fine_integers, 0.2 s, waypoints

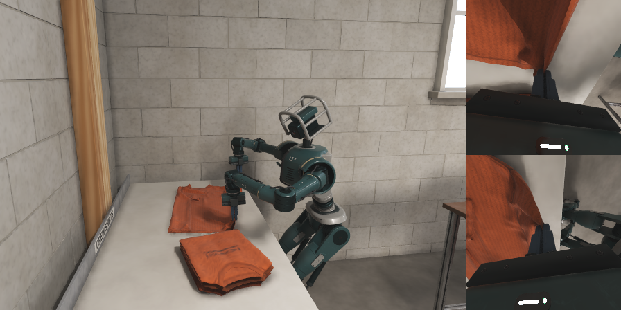R 343 -283 930, -5 1 -100, -98 -18 4, 3. L 446 201 865, -6 0 -100, -100 6 6, 2. Base. Camera 670 1663 1527, -14 -96 -23, -99 14 0
34318,-28274,93008,23906,-19996,-622,302,44632,20080,86503,21290,-22553,-603,248,0,0,0

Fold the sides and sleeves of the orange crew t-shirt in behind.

36297,-28563,94008,24167,-19792,-595,42,45621,19936,87003,21393,-22625,-439,0,55,-32,-1
